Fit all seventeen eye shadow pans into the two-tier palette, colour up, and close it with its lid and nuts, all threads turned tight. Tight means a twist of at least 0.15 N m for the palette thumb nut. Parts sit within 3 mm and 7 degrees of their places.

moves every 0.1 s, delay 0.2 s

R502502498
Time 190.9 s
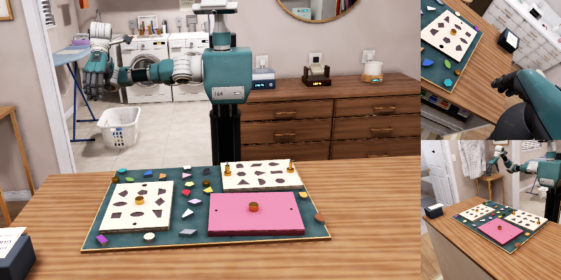C523 R407590577499600501494501400096t515488623i521606624m504606625r487607622l472604602e392595653

hold
Ri501500500r500489501l500498501
Ri502500500m501500500r500458494l502476507
Rm502500500r502436467l506446496
Ri502500500m502500500r503448447l507439468
Rr502476456l504462454
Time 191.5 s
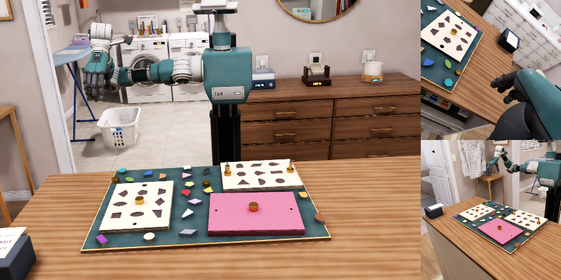C523 R407590577499600501494501400096t515488623i522605624m504606625r487578620l473590608e392596653

Rl502488463
Rl500500483
Rr500501495l501500494
R500499498r500501496
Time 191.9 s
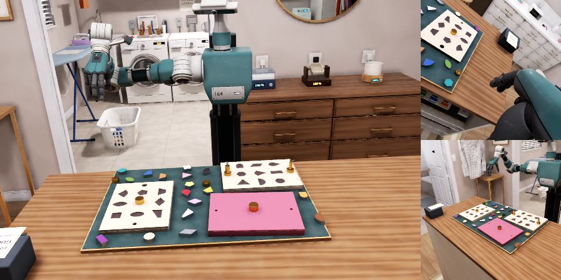C523 R407590577499600501494501400096t515488623i524605624m506606625r490539571l478539563e392596653

R500495498e506507513
R500489497e506501514
R501484497e506496514
R501480498e506493514
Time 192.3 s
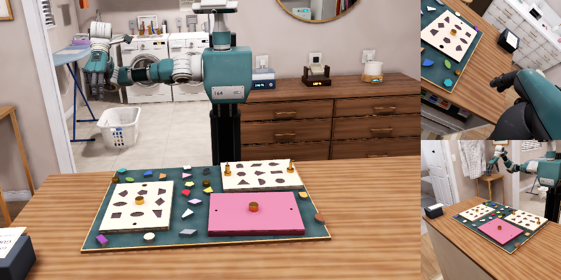C523 R407588577499600501494501400096t515488623i524605624m506606625r490540567l479539560e392595653

R501476498e505490513
R500475498e505489510
R500476497e505490511
R500476497e505490513
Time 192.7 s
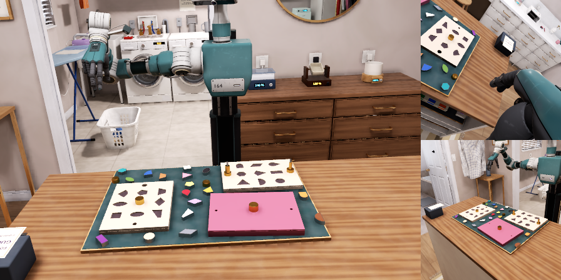C523 R407579577499600501494501400096t515488623i524605624m506606625r490540567l479539559e392587653

R500481498e506493515
R500481498e506494514
R500479498e506492514
R501479498e506491515
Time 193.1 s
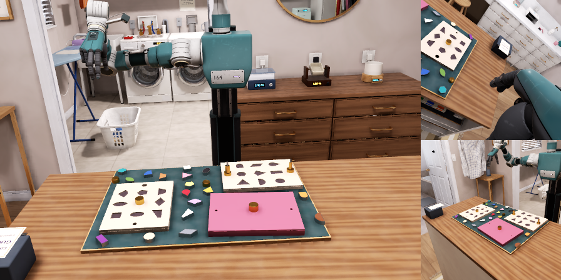C523 R407570577499600501494501400096t515488623i524605624m506606625r490540567l479539559e392578652

R501480498e506493515
R501479497e506493514
R500477497e506491514
R500477497e506490515
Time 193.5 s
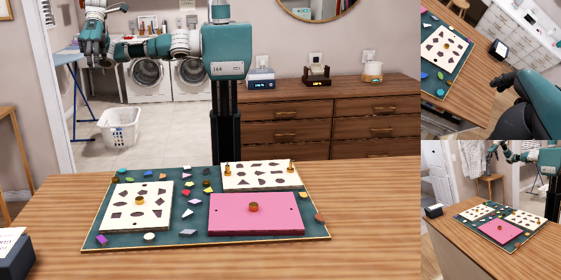C523 R407561577499600501494501400096t515488623i524605624m506606625r490540567l479539559e392569652

R500478498e506491515
R501480498e506493515
R501481497e506495515
R501481497e506495515
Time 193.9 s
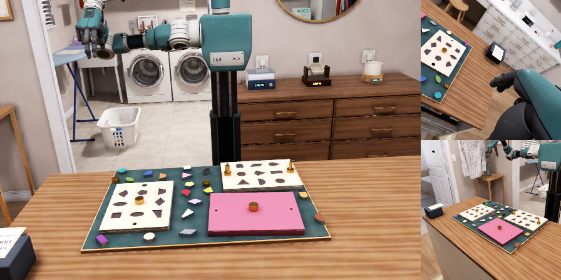C523 R407552577499600501494501400096t515488623i524605624m506606625r490540567l479539559e392559652

R500482497e506496516
R500484498e507497517
R500480498e506495515
R501481497e506495515
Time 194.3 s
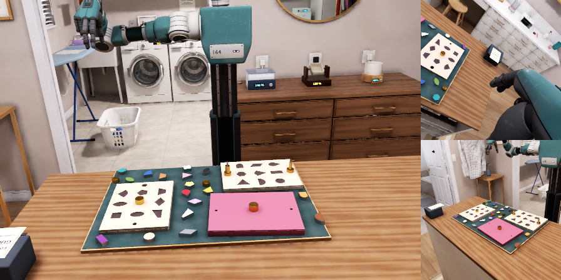C523 R407544577499600501494501400096t515488623i524605624m506606625r490540567l479539559e391552652

R501483497e506497516
R500485497e507499517
R500486497e508498519
R501489497e508500520
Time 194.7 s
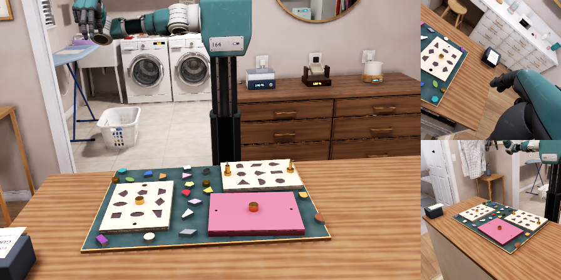C523 R407537577499600501494501400096t515488623i524605624m506606625r490540567l479539559e391544652

R501494498e508506519
hold
R500499497
hold
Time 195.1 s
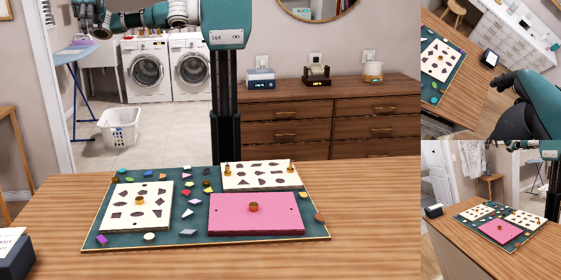C523 R407533577499600501494501400096t515488623i524605624m506606625r490540567l479539559e392539653

hold
hold
B503500505
B509501518
B518502537
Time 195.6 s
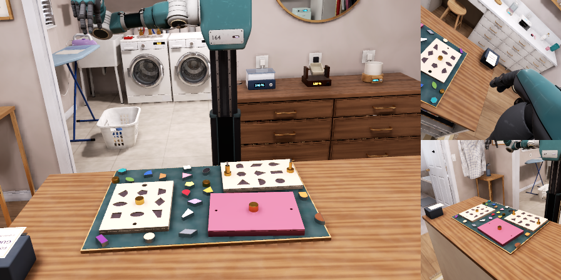C523 R407533577499600501494501400096t515488623i524605624m506606625r490540567l479539559e392539653

B527503554
B533504564
B535504568
B534504566
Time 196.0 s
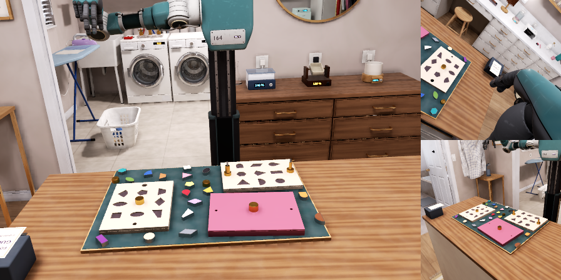C523 R414533561499600500503500400096t515488623i524605624m506606625r490540567l479539559e392538634

B535504563
B527504544
B515501525
hold
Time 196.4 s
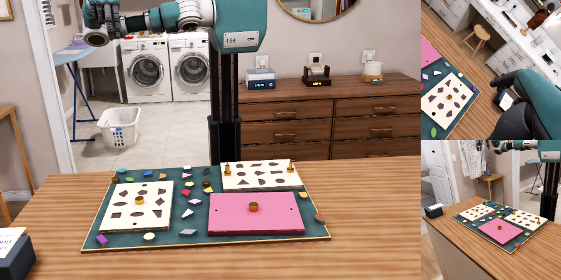C523 R437533526498600501523502403096t515488623i524605624m506606625r490540567l479539559e398541600

hold
hold
hold
hold
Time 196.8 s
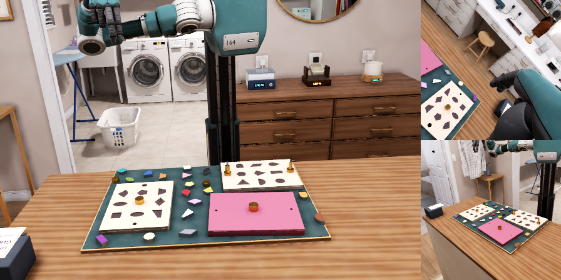C523 R438533520499600500527501404096t515488623i524605624m506606625r490540567l479539559e400543593

hold
hold
hold
hold
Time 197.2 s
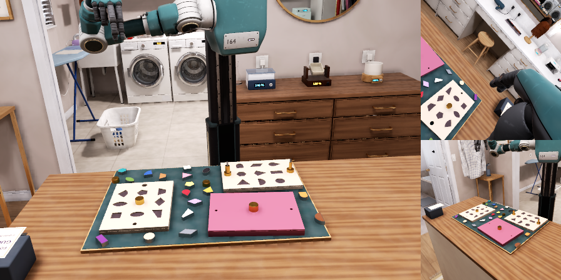C523 R439533521499600500527501404096t515488623i524605624m506606625r490540567l479539559e400543594

hold
R508512501500494500500t500501500i500497501m500499500e501508501
R514526501500488500500t500506501i500490501m500493500e503515505
R521540502500481500500t500511501i500486501m500488500
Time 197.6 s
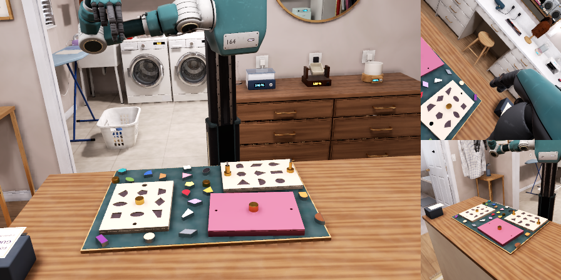C523 R439533521499600500527501404096t515488623i524605624m506606625r490540567l479539559e400543593

R525548503500476500500t500514501i500488500m500488500e506523513
R528552503500474500500t500513500i500489500m500488500e506523513
R529553503500473500500t500512500i500489500m500488500
R529554503500473500500t500512500i500490500m500488500
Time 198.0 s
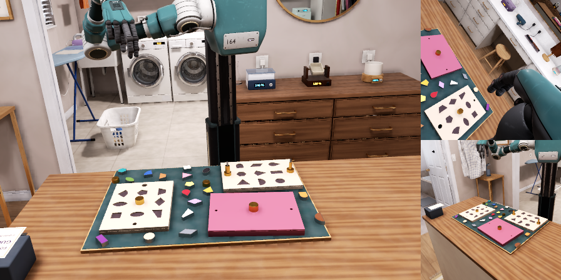C523 R446547523499600500550501413080t515498624i524592626m506595625r490540567l479539559e402551598

R529554503500473500500t500506500i500496500m500495500
R528555503500473500500t500504500i500497500m500495500e504512500
R528555503500473499500t500502500i500498500m500498500r500500499e503509495
R528554502500474499500t501516498i499491499m500491498r500500497l500500498
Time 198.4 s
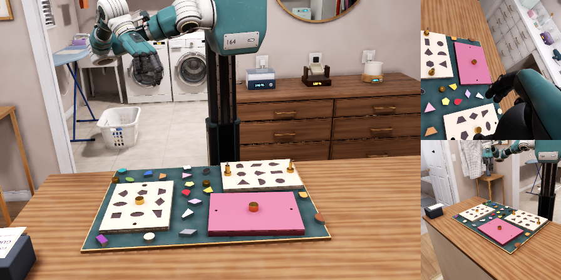C523 R457569525499600500579501439054t515512624i524580626m506582625r490540567l479539559e404557603

R527554502500475500500t500502500i500498500m500498500r500500499l500501500
R525556502500477500500i500502500l500500501
R524557502499479499500r500500501
R521556501499482499500
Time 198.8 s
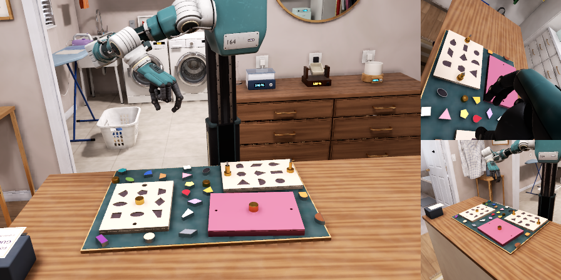C523 R468592527500600500596501473039t516522624i523574625m506576624r490540565l479539558e404558599

R519555501499485500500e497483467
R514551501500489500500t500499500e499488470
R509546500500493500500e503503480
R506536499500496499500
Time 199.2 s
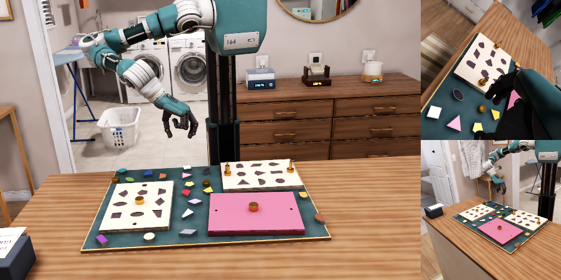C523 R477615528500600500600500500049t515515624i524579625m506578625r490540566l479539560e403552587

R504527500
R502515501
hold
hold
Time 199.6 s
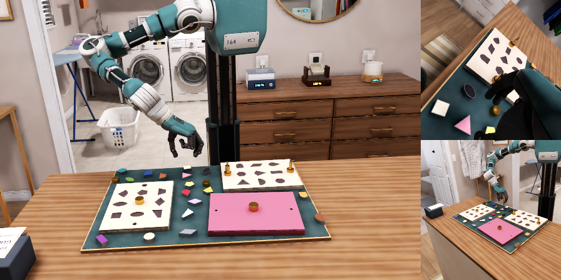C523 R479630528500600500600500507049t515515624i524579625m506579625r490540566l479539560e405557582

hold
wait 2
R502502499
hold
hold
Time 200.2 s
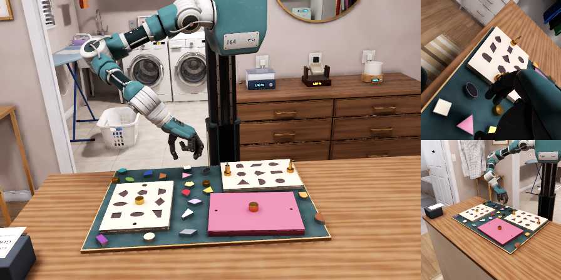C523 R478631529500600500600500507049t515515624i524579625m506579625r490540566l479539560e405558582

hold
R500513499
R499524499500499501500
R499529499
